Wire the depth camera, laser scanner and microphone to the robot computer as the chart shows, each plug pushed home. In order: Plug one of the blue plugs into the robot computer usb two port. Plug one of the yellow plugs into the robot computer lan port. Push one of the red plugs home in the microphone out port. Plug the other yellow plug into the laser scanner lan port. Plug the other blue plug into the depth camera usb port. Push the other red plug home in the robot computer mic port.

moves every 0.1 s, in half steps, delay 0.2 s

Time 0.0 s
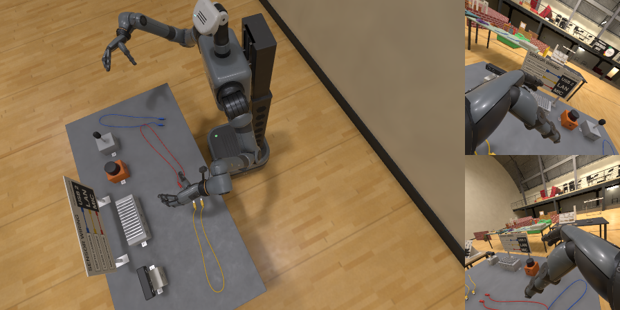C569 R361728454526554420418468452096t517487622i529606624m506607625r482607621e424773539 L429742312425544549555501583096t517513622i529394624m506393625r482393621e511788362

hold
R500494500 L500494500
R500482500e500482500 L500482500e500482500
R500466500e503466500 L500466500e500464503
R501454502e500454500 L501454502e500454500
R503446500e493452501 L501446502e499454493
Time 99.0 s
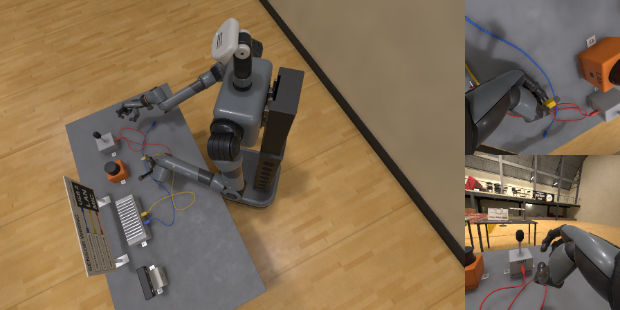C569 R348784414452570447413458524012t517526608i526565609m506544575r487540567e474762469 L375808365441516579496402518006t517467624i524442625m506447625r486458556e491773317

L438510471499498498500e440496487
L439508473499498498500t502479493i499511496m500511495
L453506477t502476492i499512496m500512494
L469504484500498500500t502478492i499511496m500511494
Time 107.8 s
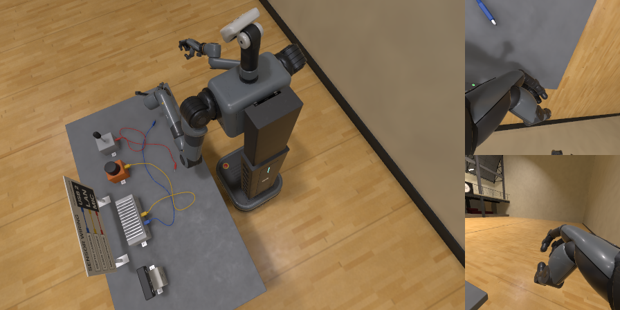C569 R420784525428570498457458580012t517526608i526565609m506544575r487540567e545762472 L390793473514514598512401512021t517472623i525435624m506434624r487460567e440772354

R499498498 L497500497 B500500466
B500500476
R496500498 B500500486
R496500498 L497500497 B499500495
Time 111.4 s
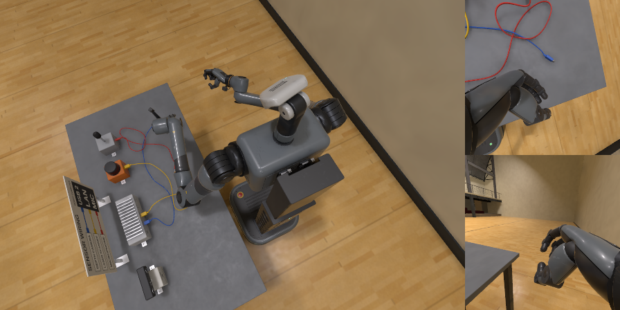C569 R454784470428570503462458582012t517526608i526565609m506544575r487540567e577762409 L403797420535554576563426523021t517472623i525435624m506434624r487460567e442764306

L431508507464542558500e450458531
L433510506467540558500e462464529
L435510506469538557500e469468525
L441510507469538554500
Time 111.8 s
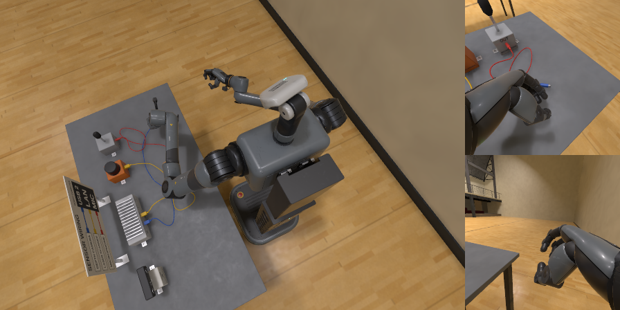C569 R454784470428570503462458582012t517526608i526565609m506544575r487540567e577762409 L388800421524584548593466512021t517472623i525435624m506434624r487460567e429754313

L451508506473532546500
L461508503481526536500
L476506502486518524500
L484504500491510515500
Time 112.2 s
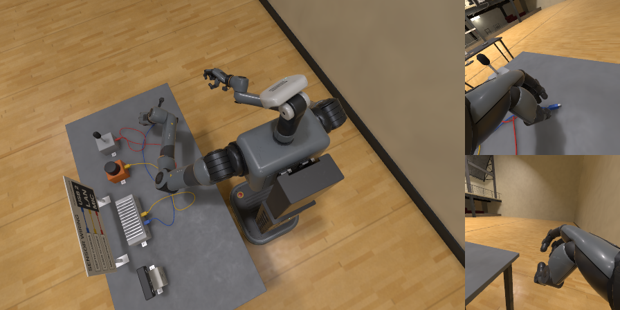C569 R454784470428570503462458582012t517526608i526565609m506544575r487540567e577762409 L375802421500597525599503489021t517472623i525435624m506434624r487460567e423748319

L493502501496504508500
hold
hold
hold
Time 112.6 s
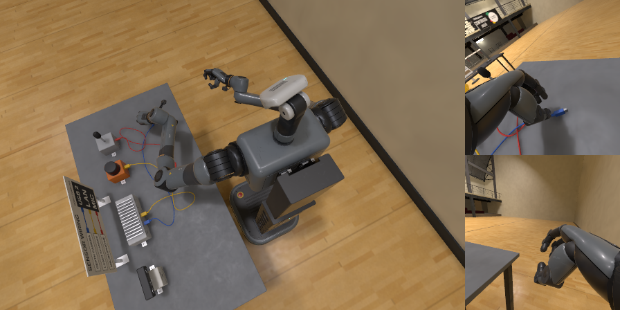C569 R454784470428570503462458582012t517526608i526565609m506544575r487540567e577762409 L371803421491598519598512482021t517472623i525435624m506434624r487460567e422747320

hold
L501508502502504499500
L500520503502508499500
L498536504500512500500
L498546507500514500500
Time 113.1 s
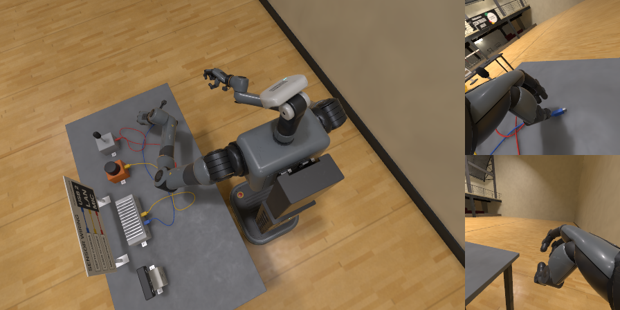C569 R454784470428570503462458582012t517526608i526565609m506544575r487540567e577762409 L371804422492598520597512480021t517472623i525435624m506434624r487460567e423747320

L498544507500512500500
L499538506500508500500
L501530502e504504507
L502524499
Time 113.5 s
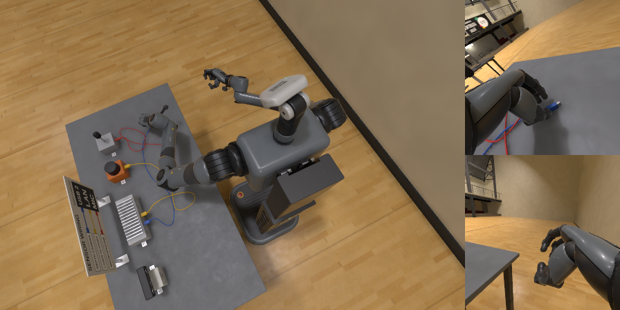C569 R454784470428570503462458582012t517526608i526565609m506544575r487540567e577762409 L371813423494598520595512471021t517472623i525435624m506434624r487460567e424749321

L499516498
L500510500
L499512498500500500500
hold
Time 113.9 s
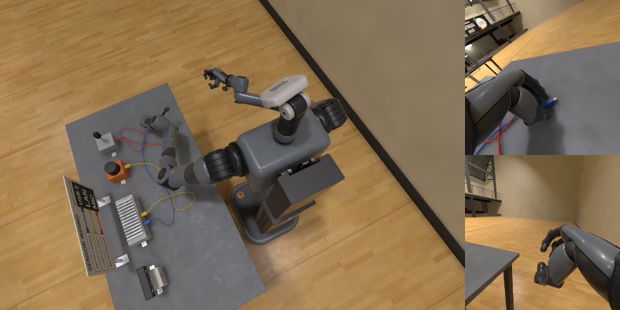C569 R454784470428569503462458582012t517526608i526565609m506544575r487540567e577762409 L371817423494598521595512470021t517472623i525435624m506434624r487460567e425750323

hold
L499508498t501498500i500502500m500502500
L499504498t500496500i500504500m500505500
Lt500496500
Lt500496500i500504500m500505500
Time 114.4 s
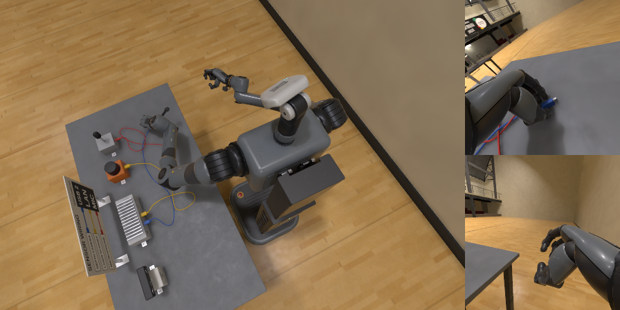C569 R454784470428569503462458582012t517526608i526565609m506544575r487540567e577762409 L371817423494598521595512470019t517471623i525436624m506435624r487460567e425750323

Lt500497500i500504500m500505500
Lt500497500i500504500m500505500
Lt500497500i500505500m500505500
Lt500496500i500505500m500505500
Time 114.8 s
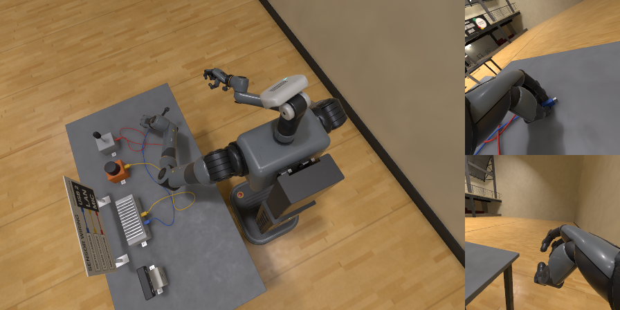C569 R454784470428570503462458582012t517526608i526565609m506544575r487540567e577762409 L371817423494598521595512470009t517466623i525441625m506442625r487460567e425750323

Lt500499500i500501500m500501500
Lt501490497i500505498m500505497r500500499
Lt502481493i499510496m500510495r500500497
Lt503475490i499513495m500513494
L500500500m500512494r500500497
